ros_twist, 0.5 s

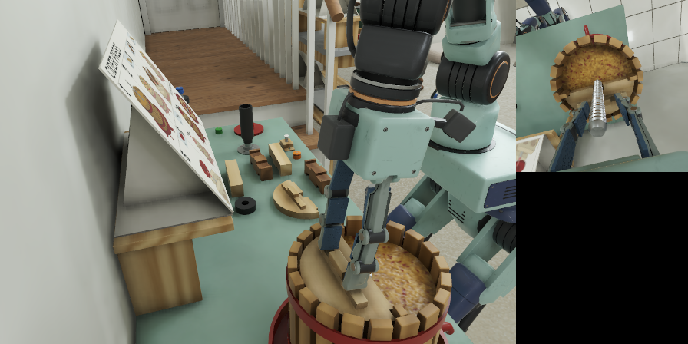R 479 348 1002, 15 0 -99, 0 100 0, 58. Base. Camera 649 666 1317, -19 -84 -50, -97 25 -5

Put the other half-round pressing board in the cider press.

twist: {linear: {x: 0.005, y: -0.009, z: 0.045}, angular: {x: 0.00, y: 0.00, z: -0.04}}
gripper: {position: 0.058}
cmd_vel: {linear: {x: 0.000, y: 0.000}, angular: {z: 0.000}}
